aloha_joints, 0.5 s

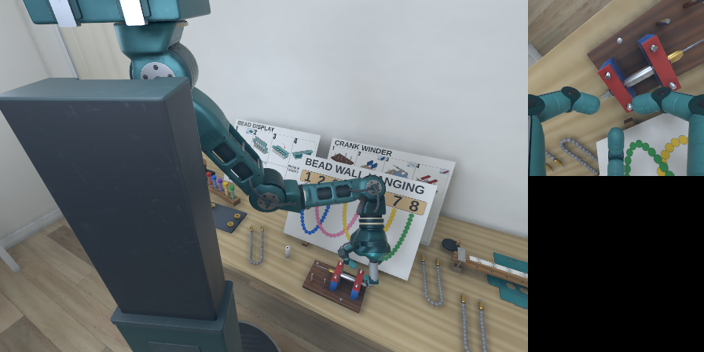R joints 81 27 68 -43 -96 -88, 66 -453 94, -5 -3 -100, 100 5 -5, 38, tips 0 -28 137, 24 14 137, -24 14 137. Torso joints 840. Base. Camera -426 -240 738, 83 10 -56, 10 -99 -3
[1.417, 0.465, 1.185, -0.753, -1.678, -1.536, 0.26, 0.000, -0.028, 0.137, 0.024, 0.014, 0.137, -0.024, 0.014, 0.137, 0.840, 0.000, 0.000, 0.000]

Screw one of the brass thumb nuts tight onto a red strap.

[1.417, 0.465, 1.184, -0.753, -1.678, -1.536, 1.00, 0.000, -0.084, 0.153, 0.072, 0.041, 0.153, -0.072, 0.041, 0.153, 0.840, 0.000, 0.000, 0.000]
